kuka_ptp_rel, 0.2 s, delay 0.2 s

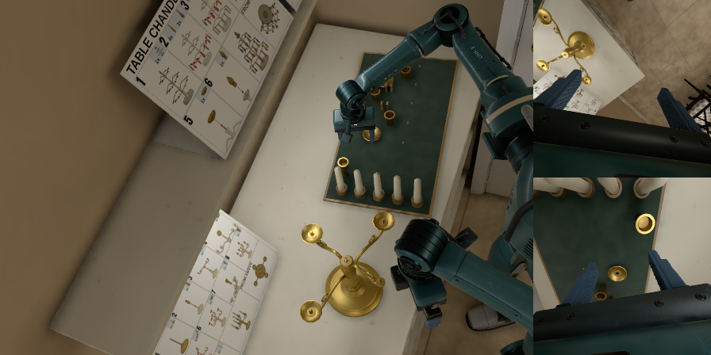R joints 83 89 -97 103 -93 76 -60, 362 -481 163, 0 0 -100, 97 -26 0, 72. L joints 153 21 -121 78 -34 102 -133, 398 122 582, 0 0 -100, 0 100 0, 110. Torso joints 495. Base. Camera 525 443 1626, 7 -52 -85, -95 22 -21

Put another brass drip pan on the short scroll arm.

R: PTP_REL {A1 -3.26, A2 1.46, A3 -2.68, A4 -4.43, A5 1.75, A6 -6.08, A7 -5.15}
